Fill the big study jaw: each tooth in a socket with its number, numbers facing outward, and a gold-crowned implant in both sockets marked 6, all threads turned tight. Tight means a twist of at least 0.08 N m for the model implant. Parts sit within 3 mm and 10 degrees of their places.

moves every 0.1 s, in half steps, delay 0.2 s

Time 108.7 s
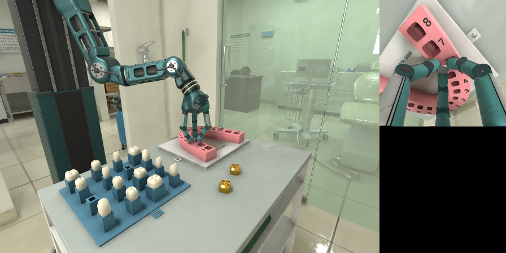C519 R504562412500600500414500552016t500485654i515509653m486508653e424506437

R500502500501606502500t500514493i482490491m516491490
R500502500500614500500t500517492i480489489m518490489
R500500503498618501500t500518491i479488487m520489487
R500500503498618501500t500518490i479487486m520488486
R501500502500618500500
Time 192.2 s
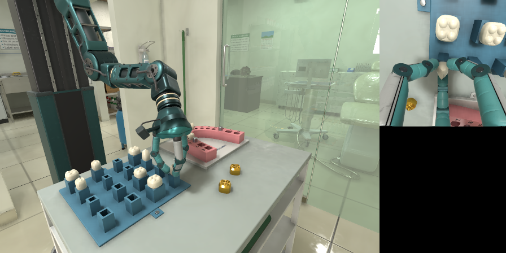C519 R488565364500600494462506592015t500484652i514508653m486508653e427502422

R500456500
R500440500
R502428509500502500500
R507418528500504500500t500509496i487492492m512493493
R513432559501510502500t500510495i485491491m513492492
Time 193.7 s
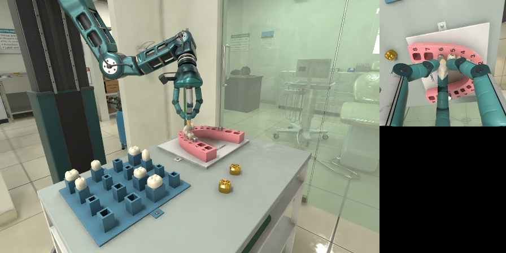C519 R499542418499600494493506600014t500485652i513508653m486508652e436501443

R522508605501518502500
R517518583503514500500
R513534559502510499500
R508542532502506499500
R504538512
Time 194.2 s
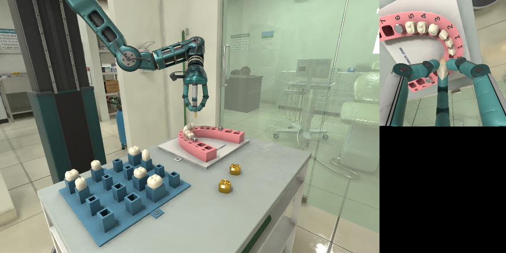C519 R505545445497600494509506599014t500485652i513508653m486508652e444495453

R501530502
R499524498t500508497i488492493m511494494
R499516498i488492493
Ri488492493
R500502500i488492493
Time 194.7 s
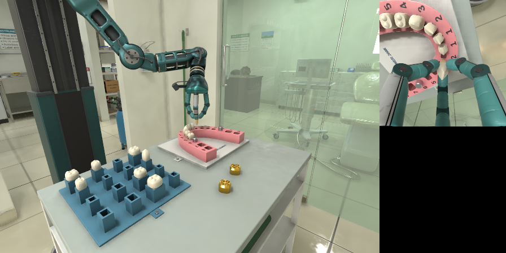C519 R506555448498600495511505599014t500485652i513508653m486508652e445495454

hold
hold
R499500498501498502500
R497504500501494502500
R497508500501492502500
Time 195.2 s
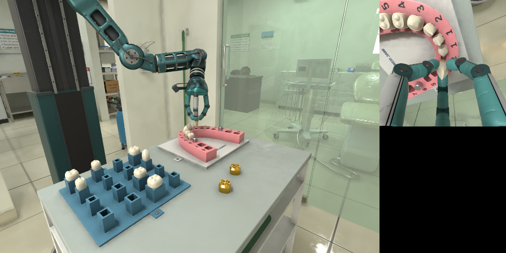C519 R506555448497600495510505599014t500485652i513508653m486508652e445495454

R498510501
R500512500
R500512500
R500510500
R500510500
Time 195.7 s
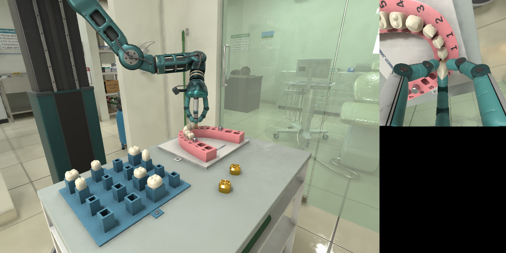C519 R505558448497600496507505600014t500485652i513508653m486508652e444495453

R500512500
R500510500
R500510500i488492493
R500512500i488492493
R500512500i488492493
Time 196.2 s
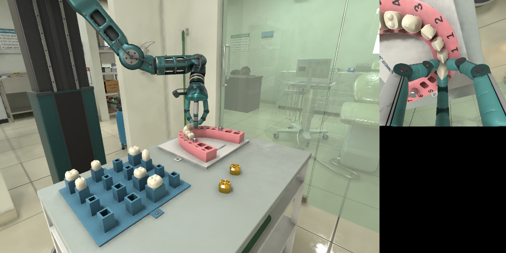C519 R505561448497600496507505600014t500485652i513508653m486508652e444495454

R500510500i488492493
R500510500i488492493
Ri488492493
Ri488492493
Ri488491493
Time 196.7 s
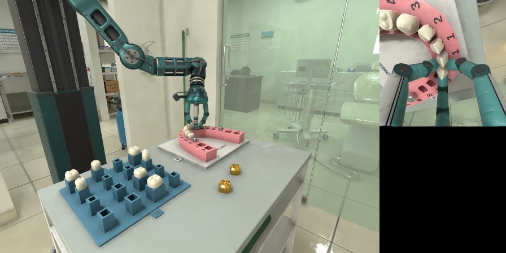C519 R505563448497600496507505600015t500485652i513508653m486508652e445495454

Ri488491493
Rt500506497i491493495m508495496
Rt500502499i497498499m503498499
R500498500t500499500i501500500m499500500
Rt500499500i501501500
R500498500t500498500i501501500m499501500
Rt500498500i502501500m498501500
Rt500497500m497502500
Ri503501500m498501500
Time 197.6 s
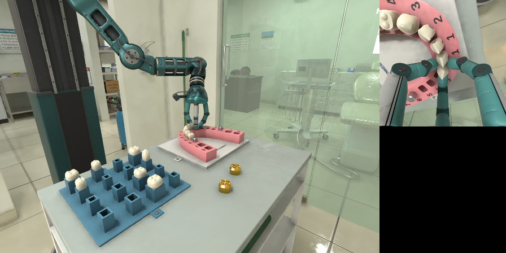C519 R505563448497600496507505600021t500481652i516509653m484509653e445495454

Ri502501499
R500498500
R500486500
R499470498t500497500i502501500m498501500
R499452498t500493500i506503500m494504500
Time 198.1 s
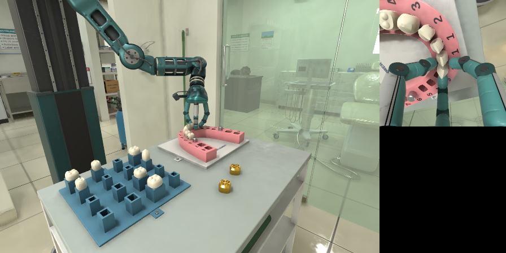C519 R505562448497600496507505600024t500480652i518510652m482510653e445495454

R501442494500506500500
R522446480500530497500t500496500
R544458465500556497500
R554476455500568497500
R553490451500570497500
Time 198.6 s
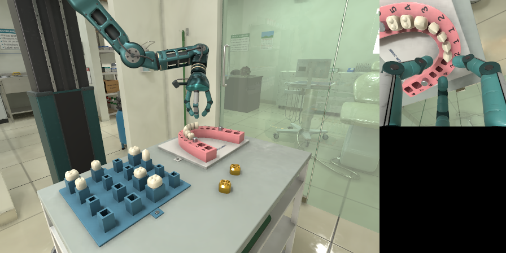C519 R510549444498600496528504596038t500473652i524514652m476514653e451490452

R542496444502576493500
R528496435503586488500
R516498429504590482500
R510498426505592481500
R506500427506592482500
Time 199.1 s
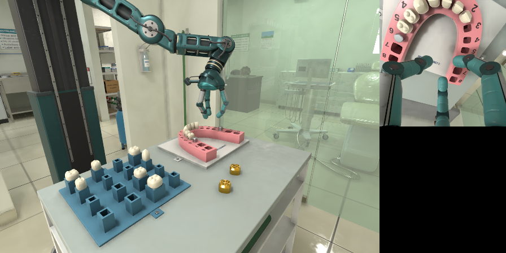C519 R520547428505600498586496550038t500473652i524514652m476514653e468472440

R503500426506592485500
R494500428505592491500
R486498430506592495500
R473500430508590501500
R462500428511592507500
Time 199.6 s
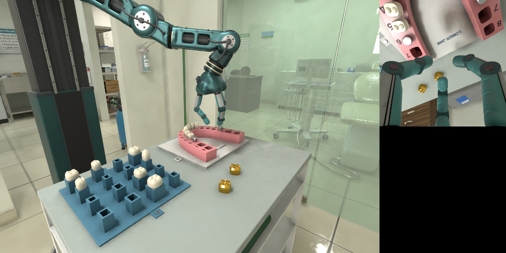C519 R520547408514599494593485466038t500473652i524514652m476514653e467470423

R456498428512592509500
R452500429512592509500
R447502432509590505500
R442500433508590504500
R430500443507588502500
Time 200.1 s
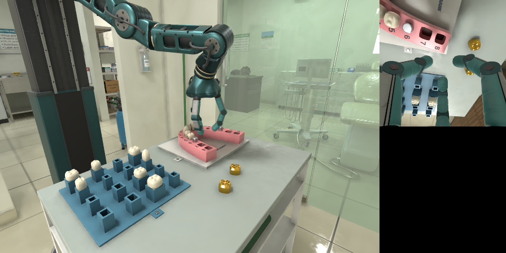C519 R508547389503600497534496406038t500473652i524514652m476514653e456475407

R419500455503580500500
R405502470502574499500
R395502486500568497500
R388502499502562499500
R385500509503556500500
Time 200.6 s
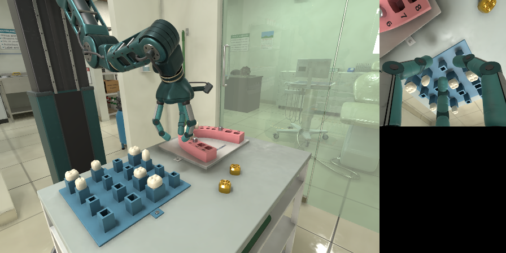C519 R481547378503600500456501410038t500473652i524514652m476514653e430496409

R386500513501554502500
R387502512502558503500
R390504505505566506500
R397502492506576508500
R407504482506586508500
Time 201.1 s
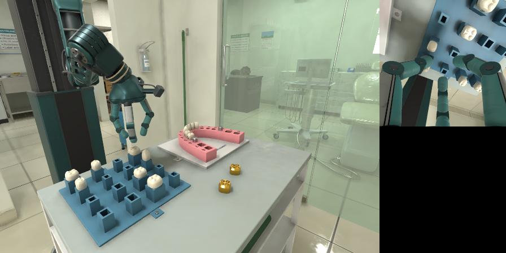C519 R454547380502600502418503443038t500473652i524514652m476514653e407508425

R420510476505588506500
R437520475502580506500
R456534476501564504500
R472546481501544504500
R487552490
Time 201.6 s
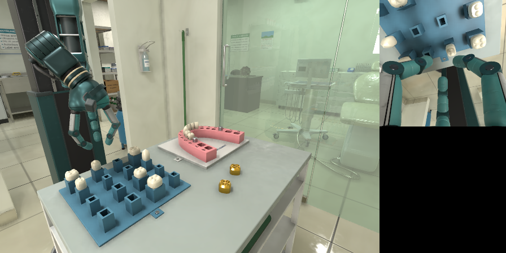C519 R434551375501600506401500514038t500473652i524514652m476514653e399510435

R499546496
R502538499498500501500
R500532500
R500526500
R500518500
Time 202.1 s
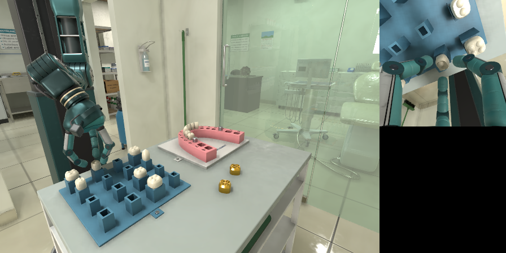C519 R432563373500600507403498523038t500473652i524514652m476514653e399510437

hold
hold
hold
Rt500505500i496498500m504498500
Rm505497500
Rt500505500i496498500
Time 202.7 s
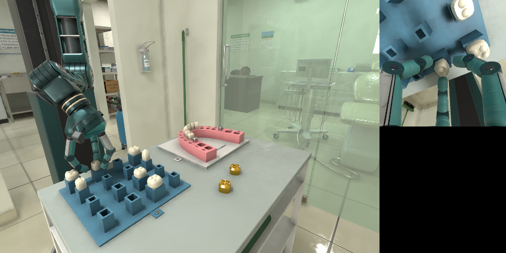C519 R432565373500600506403498523037t500474652i523513652m477513653e398510437

Rt500505500i496498500m505497500
Rt500505500i496498500m505497500
Rt500505500i496498500m505497500
Rt500500499i496498500m501500499
Rt500499499i496498500
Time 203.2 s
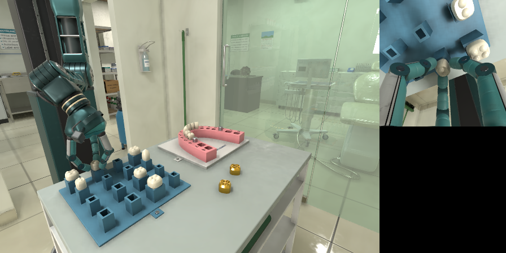C519 R432565373500600506403498523023t500480653i517510652m482510654e398510437

Rt500504499i498499499m505497498
Rt500510497i493496496m512493495
Rt500513495i489494493m515491493
Ri489494494
R500494500
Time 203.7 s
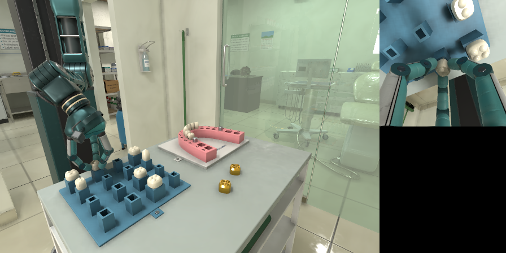C519 R432565373500600506403498523021t500481653i515509652m483510653e398510437

R498480501
R498464501
R500446500
R504432502500496500500
R515420509499484498500m514491493
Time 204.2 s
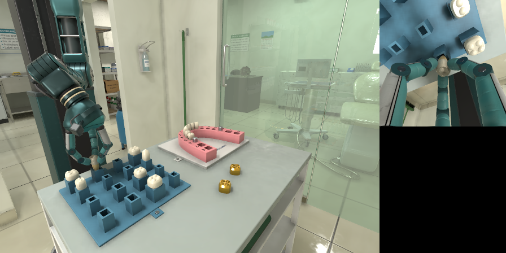C519 R432557373500600506403498523020t500481653i515509652m483510653e399510437

R530426515500464497500t500513494i487493493m516490492
R554450521499434496500t500514494i486492492m517489491
R579476522498414494500t500515493i485491491m518489490
R597492520497410492500m518489490
R607498513495416491500i485491492m518489490
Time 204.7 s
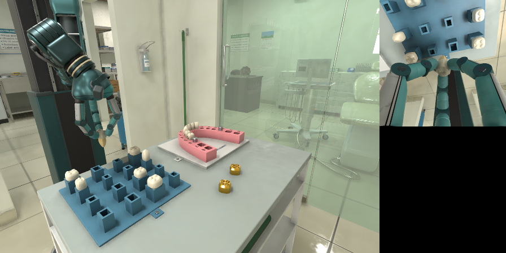C519 R443542378501600504402501478020t500482653i515509652m484509653e403509428

R614500502495426491500
R616500495497436492500
R616500493497442492500
R616500493498444494500
R616500495498444497500
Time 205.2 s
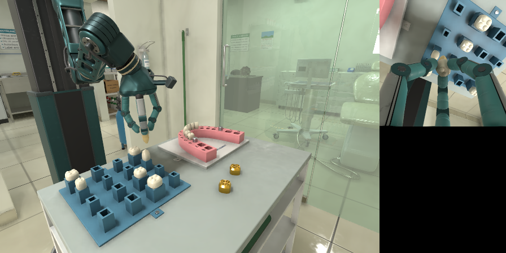C519 R474542378505600501437504422020t500482653i515509652m484509653e420502414

R613500505495440497500m518488490
R606498518495432497500m518488490
R596498531493426498500m517488490
R583498547492418496500m517488490
R571500558491410495500m517488490
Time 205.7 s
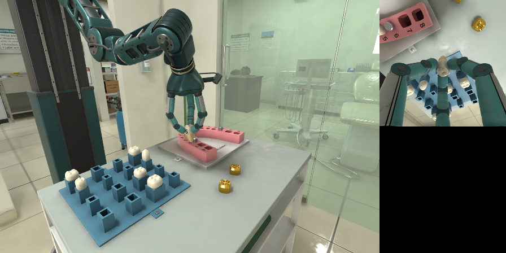C519 R503542381506600500494501400020t500482653i515509652m484509653e447482404

R559500565488408491500m517488490
R552500569487408490500m517488490
R544500569484408490500m517488490
R540498567484408490500m517488490
R532500566487408493500m517488490
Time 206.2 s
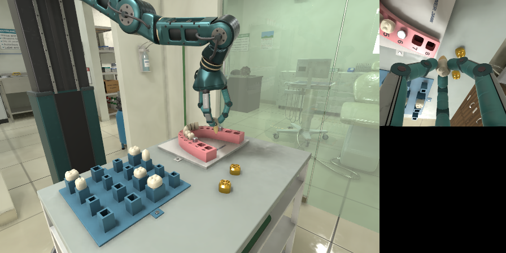C519 R520542398515599497571487431020t500482653i515509652m484509653e465468414

R526500566488408497500m517488490
R516502569488406501500m517488490
R506500569491406507500m517488490
R498500568490408513500m517488490
R495498568490408513500m517488490
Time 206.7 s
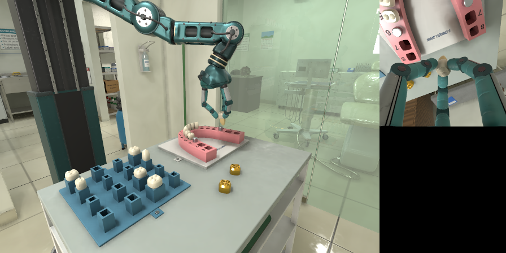C519 R526542417517599501598483512020t500482653i515509652m484509653e470468430

R491500566491408512500m517488490
R488500565492408509500m517488490
R485502562492408503500m517488490
R482504558493408501500m517488490
R486510550493416498500m517488490
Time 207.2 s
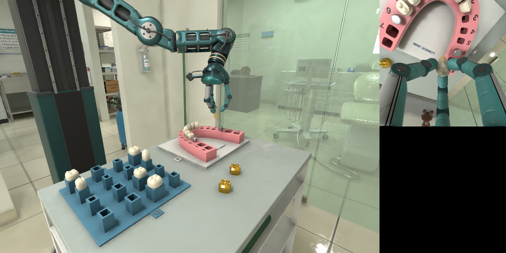C519 R523542435506600503554495584020t500482653i515509652m484509653e463479445

R495518539495424497500m517487490
R507530528497442500500m517487490
R515540519497462500500m517487490
R512540509499482498500m517487490
R504534502m517487490
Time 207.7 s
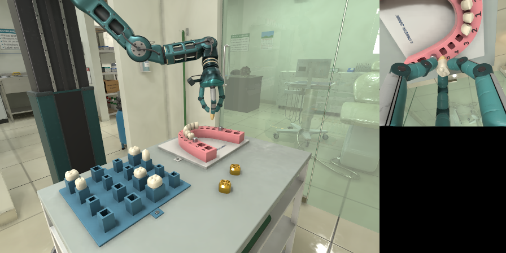C519 R523549444506600501493499600020t500482653i515509652m484509653e454488451

R500526500m517487490
R500518500t500510496i490494495m512490494
R500508500m512490494
Rm512490494
Rt500511495m512490493
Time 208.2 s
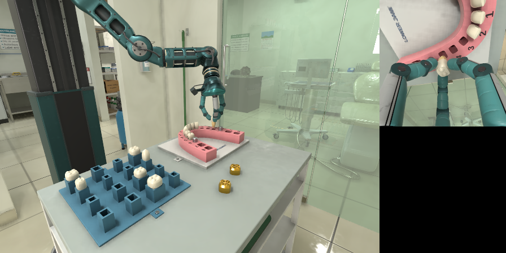C519 R523554445506600502493499600020t500481653i515509652m483510653e454488452

Rm512490493
Ri490494495m512490493
R499504498500502500500m512490493
R499508498500504500500m512490493
R500508500m512490493
R500508500m512490493
R500510500m512489493
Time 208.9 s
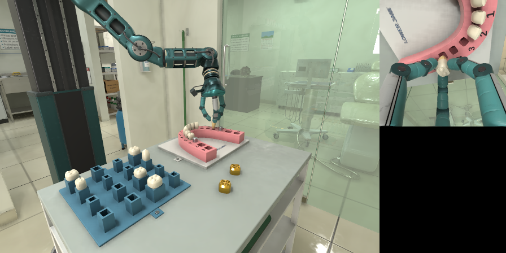C519 R523556444506600501494499600020t500481653i515509652m483510653e454488452

R500512500m512489493
R500510500m512489493
R500510500m512489493
R500512500m512489493
R500512500m512489493
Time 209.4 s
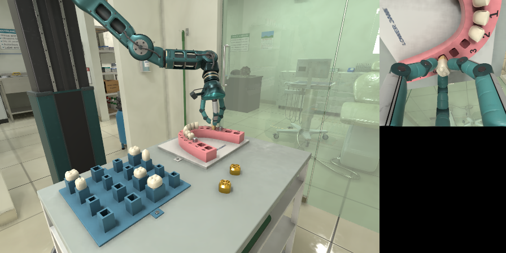C519 R523559444506600501494499600020t500481653i515509652m484510653e455487452

R500510500m512489493
R500510500m512489493
R500512500i491494495m512489493
R500512500i491494495m512489493
R500508500i491494495m512489493
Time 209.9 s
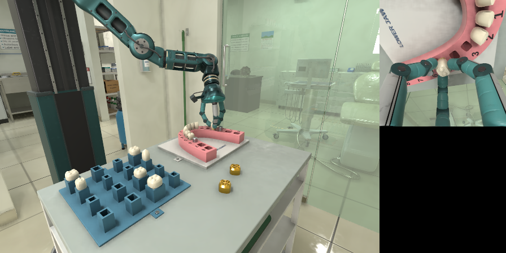C519 R523562444506600501494499600020t500481653i515509652m484510653e456486452

Ri490494495m512489493
Rt499512495i489493495m513489493
Rt499511495i490494495m512489493
Rm512489493
Rt500506498i495497498m506494497
R500500500t500500501i499500500m501500500
Rt500499500i501500500m499500500
R500500500t500499500i501501500m499501500
R500498500t500498499i502501499m498501499
Rt500497499i502501499
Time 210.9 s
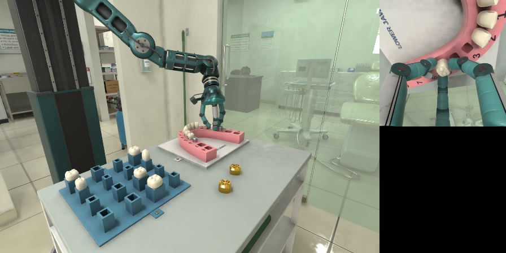C519 R523563444506600501494499600023t500480653i516510652m482510654e456486452

Rt500497500i503502500m497502500
Rt500498500m498501500
hold
R500492500
R500478500
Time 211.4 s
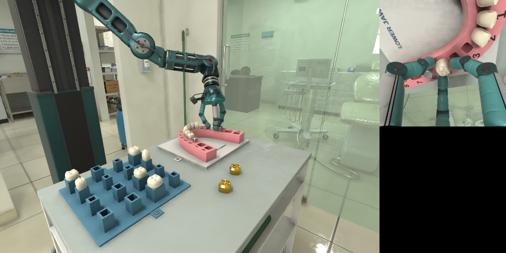C519 R523563445506600501494499600030t500476653i520511652m479512653e456486452

R499460498500502500500t500497500i503502501m497501500
R496444495500506500500
R489442483502524499500
R479454463504556502500i501501500
R480472445505580503500
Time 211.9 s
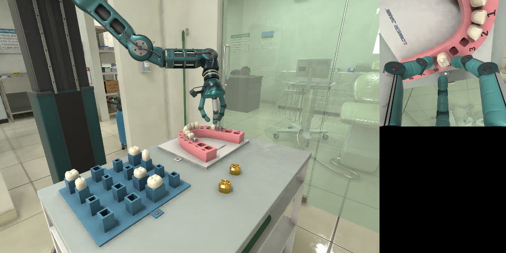C519 R523553444507600501499499600036t500473653i522513653m477513653e454488451

R492486435505592503500
R500494426505596503500
R499498422506594501500
R497498418506594498500
R496498417507594492500
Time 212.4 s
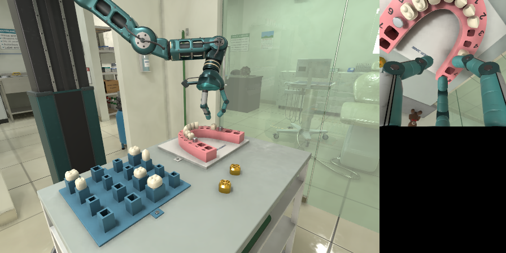C519 R520547427507600501570495571037t500473653i523513653m477513653e464478439

R493498414507594489500
R489500412507594489500
R484500411505596491500
R475498413506596495500
R463500414510594500500
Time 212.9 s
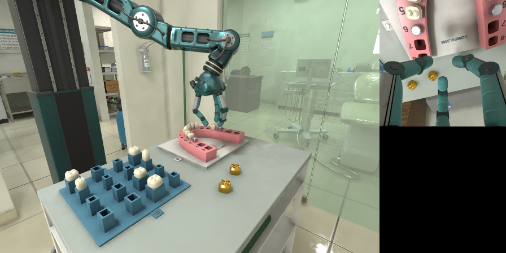C519 R518547402515599497597485481037t500473653i523513653m477513653e466470420

R453500417511594504500
R444500419511594507500
R437500420512594509500
R433498421511594507500
R425500424509594505500
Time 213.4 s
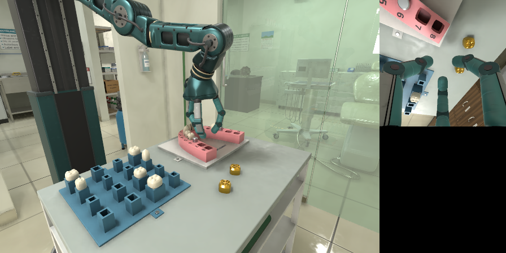C519 R505547379507600496545493411037t500473653i523513653m477514653e456472402

R414500433508594504500
R401500443505590503500
R391500461504584502500
R386500478502580503500
R383502490501578502500
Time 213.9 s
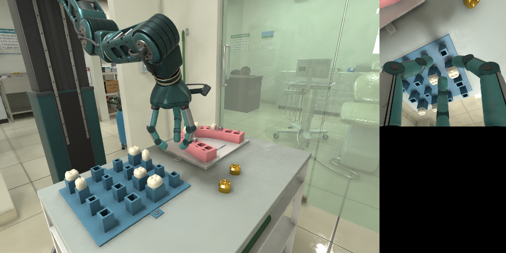C519 R483547363502600500469500405037t500473653i523513653m477514653e432489398

R383502500501576502500
R386502501500580503500
R394500492500586503500
R406502477500592503500
R422508462500592503500
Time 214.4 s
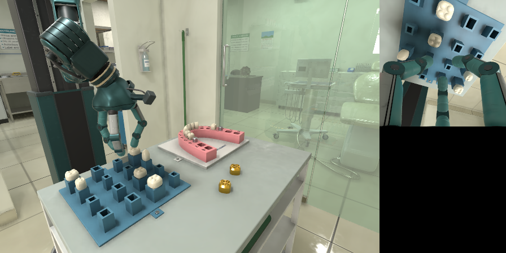C519 R452547361501600500412501452037t500473653i523513653m477514653e409504413

R437520458500582503500
R453536466500566503500
R470548478500544503500
R488552491498518501500
R496548498498504501500
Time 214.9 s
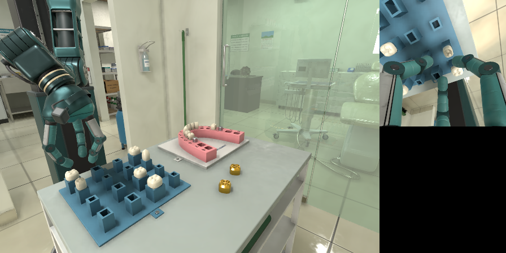C519 R434552352500600501403500524037t500473653i523513653m477514653e402507420

R500540500
R500532500
R503526500
R501516502
R500506500
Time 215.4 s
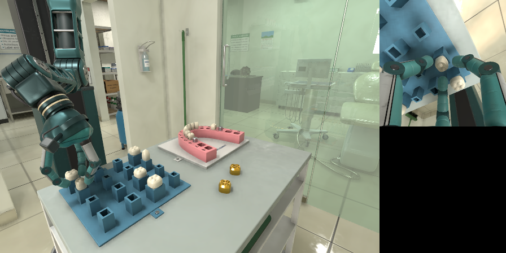C519 R433563352500600500404500529037t500473653i523513653m477514653e402507421

hold
R500500500
hold
Rt500506500i495497500m505497500
hold
Rt500506500i495497500m505497500
Rt500506500i495497500m505497500
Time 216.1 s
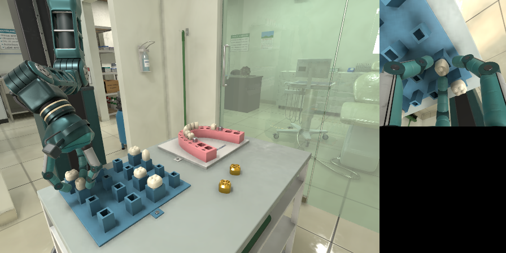C519 R433565352500600500404500529031t500476653i521512653m479512653e402507421

Rt500506500i495497500m505497500
Rt500500499i495497500m505497500
Rt500503499i498499499m503498499
Rt500509496i492495495m509495495
Rt500514494i486492491m514492491
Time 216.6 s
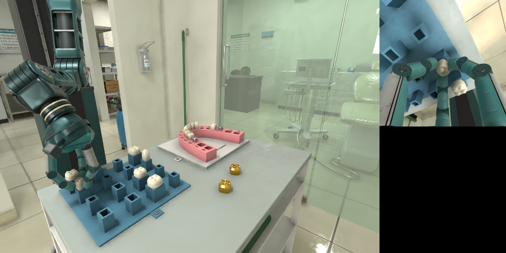C519 R433565352500600500404500529021t500480653i515509654m484509654e402507421

Rt500515493i483490490m518489489
R500490500m517490490
R500476500
R500456500m517490490
R500438500
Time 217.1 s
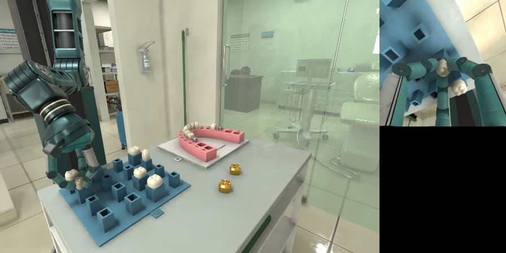C519 R433563352500600500404500528018t500483653i514508652m484509653e402507421

R507426505500490500500
R520420512500474500500
R537432522500448500500
R556460535501422502500
R577484533501410502500
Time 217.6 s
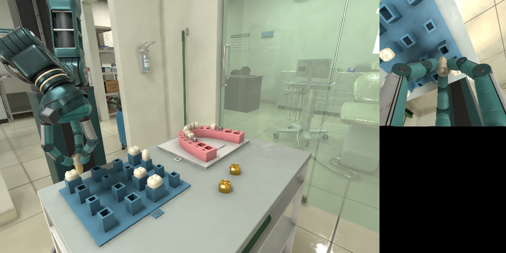C519 R436545353500600499401500515018t500483652i514508652m485509653e404506417

R598496517503408500500
R610500497503412500500
R617500484502422499500
R619500486502428499500
R614500497503428500500
